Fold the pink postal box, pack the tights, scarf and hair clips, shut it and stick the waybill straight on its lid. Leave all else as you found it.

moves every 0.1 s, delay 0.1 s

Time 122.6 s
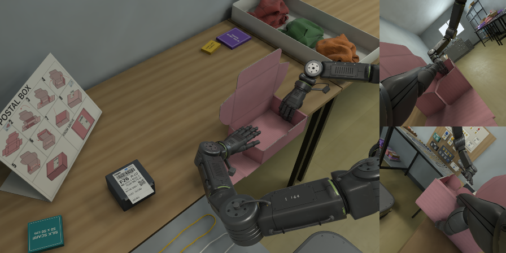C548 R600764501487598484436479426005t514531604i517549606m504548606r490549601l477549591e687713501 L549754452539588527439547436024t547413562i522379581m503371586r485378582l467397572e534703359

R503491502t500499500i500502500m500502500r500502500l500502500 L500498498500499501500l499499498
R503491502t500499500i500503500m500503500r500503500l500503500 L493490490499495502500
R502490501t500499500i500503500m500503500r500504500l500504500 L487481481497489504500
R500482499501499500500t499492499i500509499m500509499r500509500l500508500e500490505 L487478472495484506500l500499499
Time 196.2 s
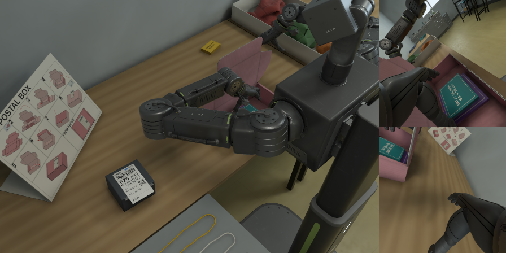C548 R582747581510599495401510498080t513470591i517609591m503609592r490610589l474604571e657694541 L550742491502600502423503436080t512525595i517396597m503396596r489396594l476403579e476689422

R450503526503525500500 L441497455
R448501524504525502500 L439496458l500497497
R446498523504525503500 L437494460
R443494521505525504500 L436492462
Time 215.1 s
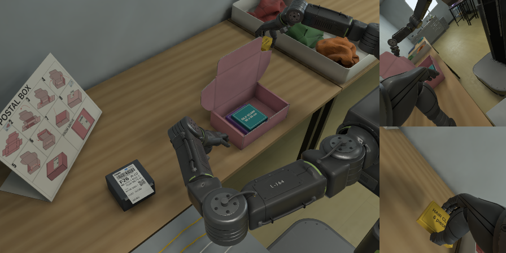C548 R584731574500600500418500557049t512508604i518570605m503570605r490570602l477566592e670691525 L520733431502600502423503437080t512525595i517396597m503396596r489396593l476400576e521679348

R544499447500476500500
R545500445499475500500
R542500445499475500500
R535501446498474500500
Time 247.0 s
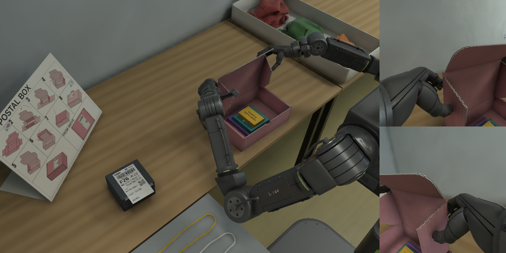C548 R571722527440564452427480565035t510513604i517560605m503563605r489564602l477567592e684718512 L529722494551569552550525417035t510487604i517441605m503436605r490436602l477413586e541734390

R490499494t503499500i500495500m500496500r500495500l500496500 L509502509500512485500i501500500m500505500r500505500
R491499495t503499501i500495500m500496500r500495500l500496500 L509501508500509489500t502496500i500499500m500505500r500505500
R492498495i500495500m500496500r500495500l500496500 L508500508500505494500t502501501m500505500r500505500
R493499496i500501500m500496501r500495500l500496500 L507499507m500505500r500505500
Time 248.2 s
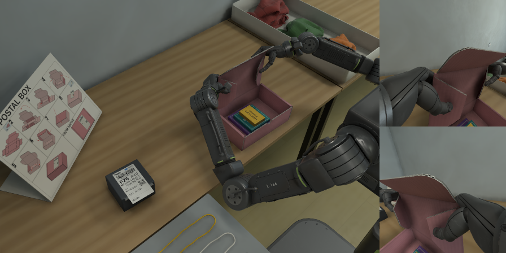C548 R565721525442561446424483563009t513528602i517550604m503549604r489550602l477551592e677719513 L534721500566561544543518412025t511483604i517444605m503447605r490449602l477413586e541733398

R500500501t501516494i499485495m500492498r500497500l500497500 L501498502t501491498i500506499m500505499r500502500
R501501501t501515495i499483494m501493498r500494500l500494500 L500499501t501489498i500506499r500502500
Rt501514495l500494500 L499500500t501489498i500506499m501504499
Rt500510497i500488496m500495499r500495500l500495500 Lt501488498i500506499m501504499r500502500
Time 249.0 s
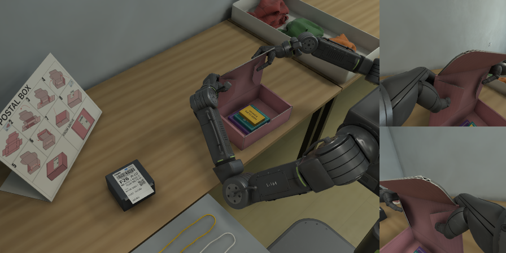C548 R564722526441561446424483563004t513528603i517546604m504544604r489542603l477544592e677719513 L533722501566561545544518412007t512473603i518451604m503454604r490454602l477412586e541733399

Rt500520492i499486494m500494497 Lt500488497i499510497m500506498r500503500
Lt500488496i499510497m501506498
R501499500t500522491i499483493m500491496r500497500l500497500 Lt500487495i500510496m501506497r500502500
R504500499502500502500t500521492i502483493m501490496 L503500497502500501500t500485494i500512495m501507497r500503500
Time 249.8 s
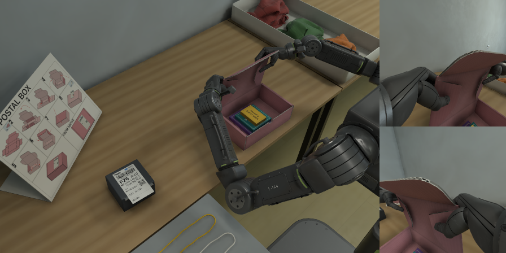C548 R568722523436561453426470561004t513527604i516545605m503542605r489539602l477541592e684721511 L537722499561561551542530414002t512470603i518454604m504457604r490459602l477413586e545737394

R518509482519500515500t495511496i501493497e529508485 L517508482519500515500t500479491i499515493m500509496r500501500
R516510482520500515500t495510497i499494498m500495497 L516510482519500515500
R515512482520499515500t496508497i499495498r500499499 L515512483519500515500
R515513481520499515500i499492497e524501489 L515514483519501515500
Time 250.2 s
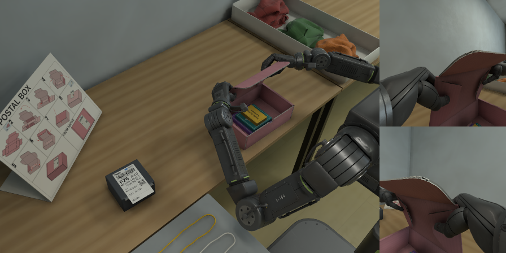C548 R573725518426558466434446551005t513527604i518546605m503543605r490540602l477541592e693723506 L542724493550558564535554424001t512470603i514455604m504457605r489460603l477413586e552742385

R514515482519499515500e518512480 L515515483520501515500t499481492i503513494
R513516484519500515500t495510497i499491497m501494497e508535459 L514516484519500515500i502512495m500508496
R512516486518501515500t495512496i499491496 L513516486519500514500t498482492i500511495m499507496
R511516487518501515500 L512516486518500514500t497482493i497509496m499506497
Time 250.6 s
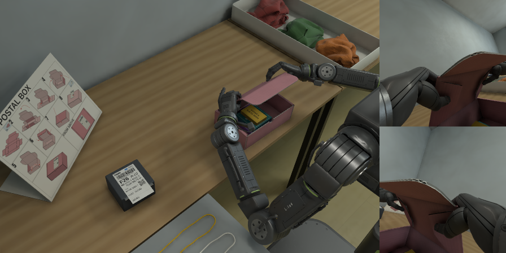C548 R577729513417551476444426537005t512526604i517545605m504542604r489539602l477541592e697731496 L546729488541551576523574437002t512471603i517456604m505458605r489460602l477413586e561747377

R511517487518501514500m500494497 L510517487518500514500t498484494
R510516489516501513500t496513496 L508515489515500512500
Rm500494496 L506510493510500508500t498485494
Rm500493496 Lt497486495m501506497
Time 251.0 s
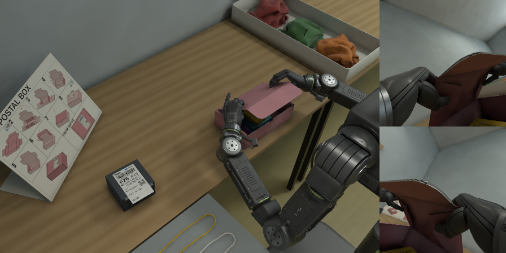C548 R580733510411542485455414524004t512526604i517545605m504542605r489540602l477541592e691745475 L549733485535542584513586451002t511471603i516455604m503458605r489460603l477413586e572750376

Rt497511496i500492497m500494496r501500500 L501502498502500502500t497488496i501508497
Lt497492497i501506498m500504498
R501500500501500500500t496512496 Lt496491497
R501500500 Lt496489496m500505498
Rr499500500 Lt497487495i499508496m500505497
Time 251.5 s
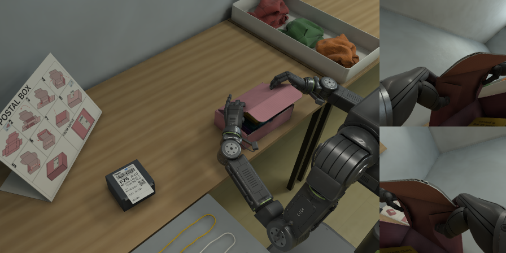C548 R580734509410541486456413522004t512526604i517545605m502542604r490540602l477541592e691746473 L549734485534541584511587453003t511472604i517455605m504458605r489460603l477413586e573750376

Rt497510497i500493497m502495497 Lt497488496i499507497
R501499501499500500500t499504499i500497499m501498499r500501500 L500499500t499495499i500503499m500502499
R500498501499500499500t500499500i500501500m499500500r501500500 L500498500499500499500t500501500i501500500m500499500
R500496503497500498500m499501500r501501500l500501500 L497496501497500497500t500501500i501499500m500499500r500499500
R501494505495500496500t499498500i500502500m499502500r500502500l500503500 L495494501495500496500t499502500i500498500m500498500r500497500
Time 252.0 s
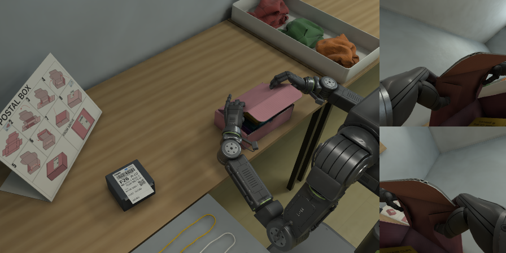C548 R580733510410542485456413523008t513524604i517547605m502543605r490541602l477541592e691745474 L549733485535542584512587452006t512474604i518453605m503456605r489459603l477413586e572750376

R503492509493500495500t499498500i500502500m500502500r500503500l500504500 L491492499493500495500t499502500i500498500m500498500r500496500
R506491512492500493500t499496499i500504499m500504499r500505500l500506500 L488491498492500494500t499503500i500496500m500496500r500495500
R509490516491500492500t500491499i500511499m499513499r500513500l499514500 L482490495490500492500t500510500i500488500m500486500r500483501
R512489521489500491500t500488499i500516498m500517499r500521500l500519500 L477489493489500491500t501513499i499485499m500481499r500480500l500499500
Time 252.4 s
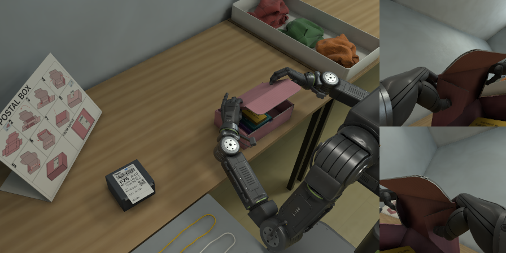C548 R581731514414547481450419530021t512518604i517554605m502551604r490548602l477549592e696740483 L545731485538547580518581444020t511480605i518445606m503449606r489451603l477413586e565748375

R517488527488500490500t500489500i500515499m501516499r500516500l500516500 L470488490488500490500t501513499i499486498m501485498r500485499
R521487532487500490500t500494500i500510499m501508500e523460539 L464488487487500490500t501504500i500493499m501494500
R526488536487500490500t500501501i500500501m501501501l500504499e523460533 L458488483487500490500t501497500i500501500
R529489539487501490500t500505500i500495501e520464526 L454489480487499490500t500494501i500504501m500502501
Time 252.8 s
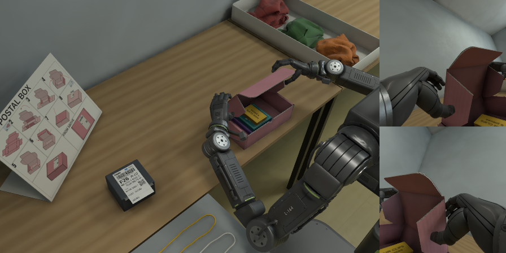C548 R587728523419553474441430541045t512509604i517569604m502565604r490563602l476564592e703728495 L534728481544553573526570433042t512489604i517433604m504435605r489437602l477413586e554742372

R524491530490500492500t500506501 L464491483491499493500
R515495518 L478495489t500498500
R507497507 L492497495498500498500
L498499498
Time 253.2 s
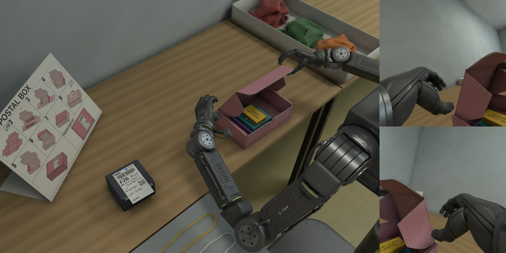C548 R593726531423556469437438547036t512514605i517564605m503564605r490563602l476565591e707722499 L525726477547556569531562428035t512485604i517437605m504437605r489437602l477413586e547738370

R501499500
hold
Ll499500500
Ll500501501
R500500499 Ll500502501
R499500499 Ll500502501
Ll500502501
Ll500503501
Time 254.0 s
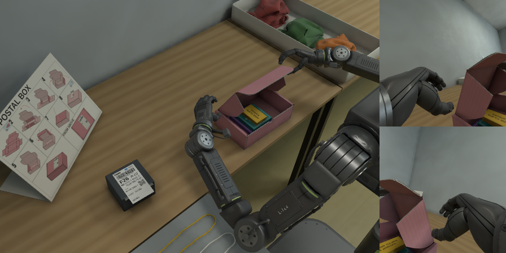C548 R593726531423556469437438547036t512515605i517563605m503563605r490563602l476565591e707722499 L525726477547556568531562428035t512485604i517437605m504437605r489436602l476416588e547738370

Ll500503502
Ll500503502
Ll500503502
Rt502501500i500502500 Ll501504502
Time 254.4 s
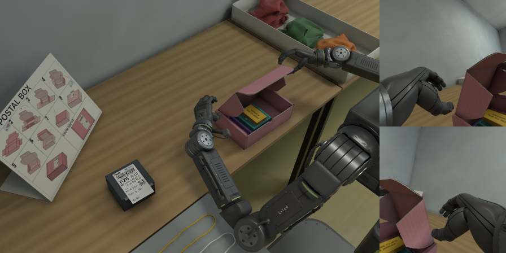C548 R593726531423556469437438547036t512515605i517563605m503563605r490563602l476565591e706722499 L525726477547556568531562428035t512485604i517437605m504437605r489436602l476420590e547738370

Rt520508499i501510500m500507502r499503500 Ll501504502
Rt539528491i503536493m500524503r499510501l499506500 Ll500504501
Rt542545477i504548482m501551492r497537495l496513497 Ll499502500
Rt523555465i504542478m501553482r496550484l492526490 Ll499501500
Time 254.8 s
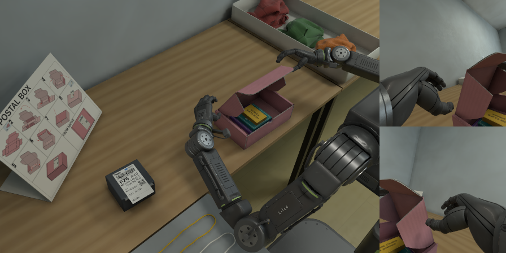C548 R593726531423556469437438547042t551538597i520597599m503590608r489578604l475572591e706722499 L525726477547556568531562428035t513485604i517437605m504437605r489436602l477425591e547738370

Rt497548465i502519486m501537480r497542480l492528484 Ll500504500
Rt488530478i501507494m500516487l495520486 Ll501506501
Rt490512491i501504495m500506493r499508492l498510492 Ll501506500
Rt495504498l499506494 Ll500505500
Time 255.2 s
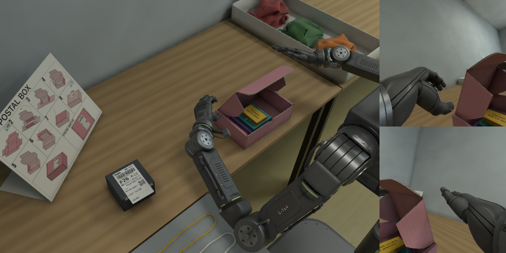C548 R593726531423556469437438547025t550585563i522619584m504628587r485620584l467600575e706722499 L525726477547556568531562428035t513485604i517437605m504437605r489436602l477431592e547738370

Rt496502500m500502498e502496503 Ll500504500
Ri500501499r500501499e505486509
Re507478514
R501499499m500502498e508473516
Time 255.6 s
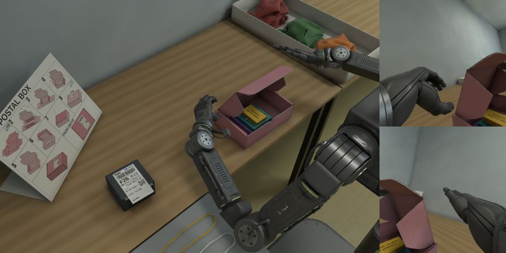C548 R593726531423556469437438547025t547587563i523621581m504629586r485622582l467603571e708719501 L525726477547556568531562428035t513485604i517437605m504437605r489436602l477435592e547738370

Rt501500499m500502498e507474515
R503504499501502498500e507475512 L498500501498502502500
R507514499504505492500t500500499 L492500507493505506500
R511524500507509487500t499500500 L486501512488509511500
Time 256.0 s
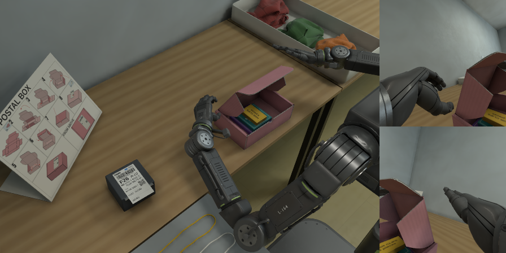C548 R594727531424558471436439547025t547587562i523621581m504630585r485622582l467603571e710710506 L524726477548558566529561426035t513485604i517437605m504437605r489436602l477435592e545737371

R514528500510511485500 L481501516485511513500
R516526502512513486500 L479501517484512515500
R518520503514514488500 L479501517483513515500
R520514504515515491500 L482501518484514515500
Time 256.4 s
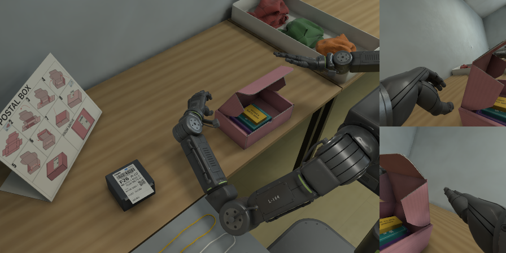C548 R598736532431572489433444549025t546587562i523621581m504630585r485622582l467603571e713698510 L518727483545575548509550414035t513485604i517437605m504437605r489436602l477435592e534728380

R520506503517515494500 L489503521487515516500
R518499501519514497500 L500505525492517516500
R515491497520511501500 L511507529497519516500e491481540
R513483491521508504500 L520509532500520515500e495483538
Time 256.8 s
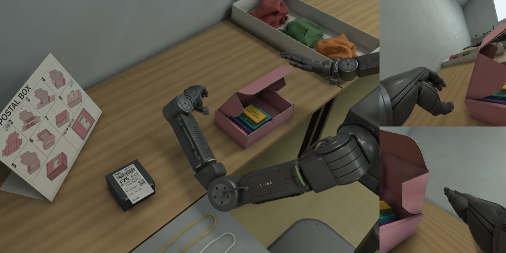C548 R604737534435574515439437547025t546587562i523621581m504630585r485622582l467603571e716692510 L516730490539587531485540409035t513485604i517437605m504437605r489436602l477435592e529721394

R510477484522505507500 L525510533502521514500e496482537
R507473478521502509500 L527511534503521513500e499482538
R501471472520500512500 L527511534504521513500e503483541
R495472467518499515500 L527511533504521513500e505481542
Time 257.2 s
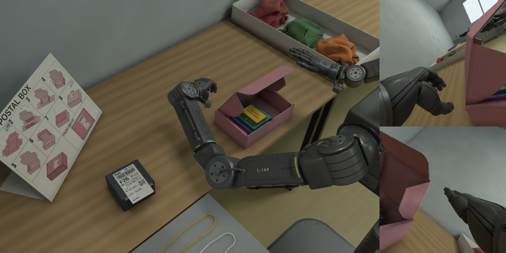C548 R607729529430562534447422533025t546587562i523621581m504630585r485622582l467603571e719691508 L524734501532591525458537417035t513485604i517437605m504437605r489436602l477435592e528715406

R487475464515499518500 L528511533504521514500e508480544
R480478461513499519500 L528516528502520514500e509480539
R474480457511499520500 L528528517497516515500e509488528
R469483452510499518500 L525538505494512514500e508498515
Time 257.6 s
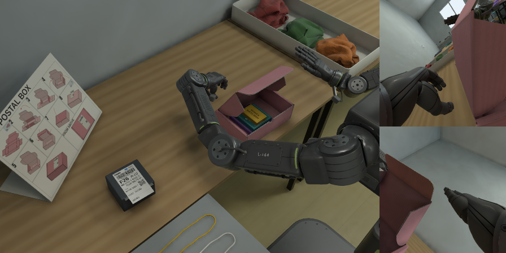C548 R601721517419541542463409519025t546587562i523621581m504630585r485622582l467603571e715699508 L533739511523595520436531430035t513485604i517437605m504437605r489436602l477435592e531709418

R465486448507500514500 L519541495495506511500e506508503
R462490445505500510500 L513534492497503506500
R459493445503500506500 L507521493
R456496446502501504500
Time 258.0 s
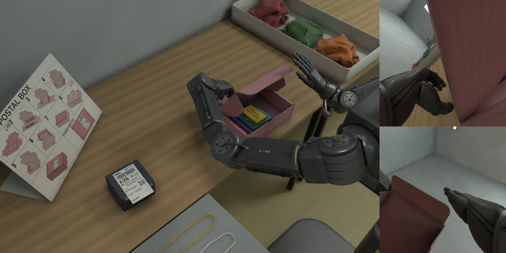C548 R589717501415527545476404513025t546587562i523621581m504630585r485622582l467603571e701717507 L538751509515598514429521432035t513485604i517437605m504437605r489436602l477435592e533712418

R453498449501502502500
R450500451500503500500
R448500453499504499500
R450505458499503498500e436533471
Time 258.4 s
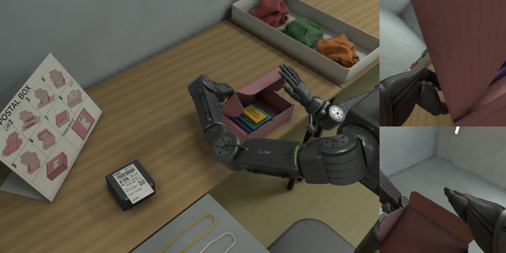C548 R573717485416525548478403513025t546587562i523621581m504630585r485622582l467603571e681734498 L538752509515598514429521433035t512485604i517437605m504437605r489436602l477435592e533712418

R460514470499502498500e452522476
R472518483e470512484
R485515493e485505492 L501499499
hold
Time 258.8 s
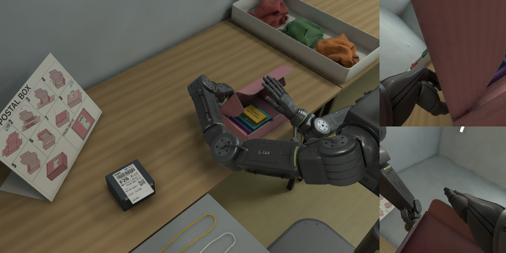C548 R562721478418527550477404514025t546587562i523621581m504630585r485622582l467603571e668740492 L538752509515598514429521433035t512485604i517437605m504437605r489436602l477435592e533712418

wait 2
Lt501500501
R501500500500501500500
hold
R502504498
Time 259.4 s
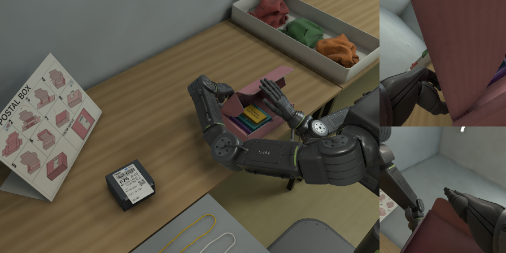C548 R561722477418527550477404514025t546587562i523621581m504630585r485622582l467603571e668740492 L538752509515598514429521433035t512485605i517437605m504437605r489436602l477435592e533712418

R503514495500500500500
R505523492500499500500
R506528491 Lt501499499
R507529492
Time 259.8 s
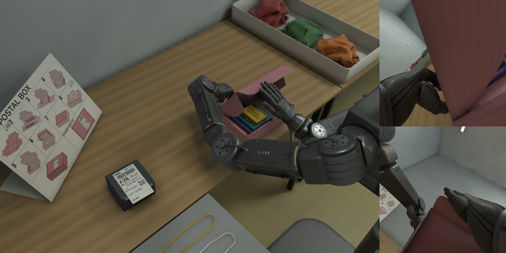C548 R562727476418527550477404514025t546587562i523621581m504630585r485622582l467603571e669741490 L538752509515598514429521433035t512485605i517437605m504437605r489436602l477435592e533712418

R506529493
R504529496r500499501
R502529498r500497503e500502497
R502529500499500498500r499496504e500501498
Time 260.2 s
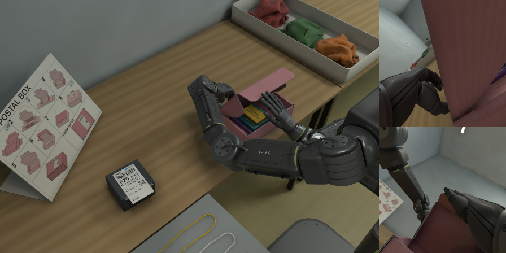C548 R564736474418527550477404514025t546587562i523621581m504630585r486625578l467603571e671743488 L538752509515598514429521433034t513484604i517437605m504437605r489436602l477435592e533712418

R504529501497500495500m500499500e504501499 Lt501501500
R507529502495500492500r498497503e508501498
R507528502493500490500r498495506e509501498
R506526502493500489500r498495506
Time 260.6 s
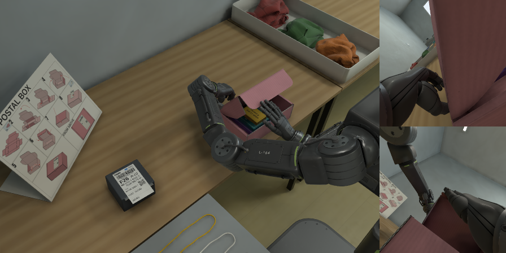C548 R565746474419532549472405516025t546587562i523621581m504629586r486623579l467603571e673743487 L538752509515598514429521433035t512485604i517437605m504437605r489436602l477435592e533712418

R503523502492500489500r498495506
R503520501492500488500m499501498r498496505 Lt501500501
R506519498491500487500m499501497
R509518495490500486500m499501497 Li501500501
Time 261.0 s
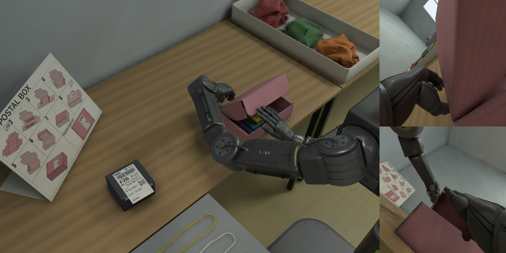C548 R567754475424545546461411523024t546587562i523621581m504628587r486621582l467603571e675743486 L538752509515598514429521433035t512485605i517437605m504437605r489436602l477435592e533712418

R511517492490500485500m499501497r498497503
R512516491491500486500m499501497r498498502 Lt502499500
R511515491491500486500m499501496 Li501501500
R510515491492500488500
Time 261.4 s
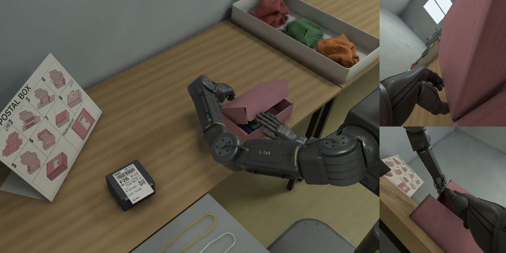C548 R570760472432560542448420531025t546587562i523621581m504630585r486622582l467603571e678744485 L538752509515598514429521433036t512485605i517436606m504437605r489436602l477435592e533712418

R511514490493500489500m499501496r498497504 Li501501499
R510512491494500491500m499498500 Lt502499499
R507507493m500498503
Rr501500499 Lt500500499
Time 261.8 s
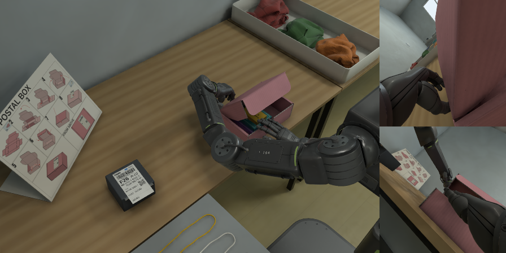C548 R574764469440571537440429536025t546587562i523621581m503630582r484620584l467603571e680744483 L538752509515598514429521433034t514484604i518438605m504437605r489436602l477435592e533712418

Rm500499503r501502497 Lt499501500i500499500
R501500499m500499503r501500500
Rm500499503r501503496
Rm500500501 Li499499500
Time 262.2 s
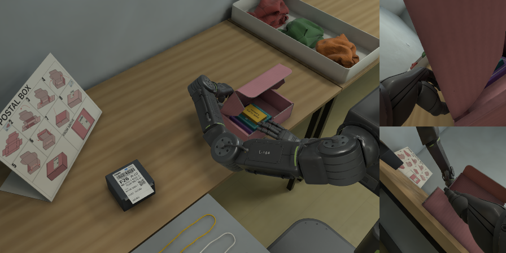C548 R574765468441572536438430537025t546587562i523621581m503629586r485619585l467603571e680744483 L538752509515598514429521433035t513485604i518437605m504437605r489436602l477435592e533712418

Rr501503495
R504495495r501500499
R514482483501500502500m500500499
R518470478504500506500r500499500e515502488
